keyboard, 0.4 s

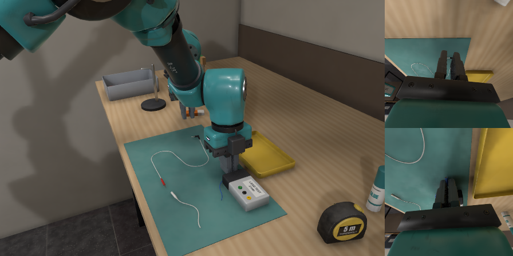R 65 412 539, 3 100 -7, 92 0 38, 4. L -32 373 749, 0 100 -7, 98 1 19, 12. Camera 435, -2 49 87, 100 5 0

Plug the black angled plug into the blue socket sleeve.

R> a3 r22 w5 k1 e4 j4 x4 L> a14 f1 w24
